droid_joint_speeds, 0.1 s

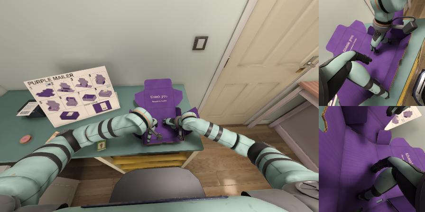R joints 28 38 -51 107 50 -64 25, 409 -88 14, 9 -6 -99, 62 78 1, 67, tips 11 -1 104, 16 77 105, 3 78 105. L joints 45 27 -58 126 77 -126 106, 322 18 133, -19 7 -98, -91 37 21, 81, tips 13 10 103, 18 -88 105, 3 -90 105. Torso joints 350. Base. Head -3 49. Camera 85 -5 626, 64 -3 -77, -5 -100 0

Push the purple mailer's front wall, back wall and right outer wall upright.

[0.00, 0.00, 0.00, 0.00, 0.00, 0.00, 0.00, 0.20, 0.000, 0.000, 0.000, 0.000, 0.000, 0.000, 0.000, 0.000, 0.000, -0.29, -0.24, -0.51, -0.26, -1.16, 0.53, -0.27, 0.00, 0.000, 0.000, 0.000, 0.000, 0.000, 0.000, 0.000, 0.000, 0.000, 0.000, 0.000, 0.000, 0.00, 0.00, 0.00]
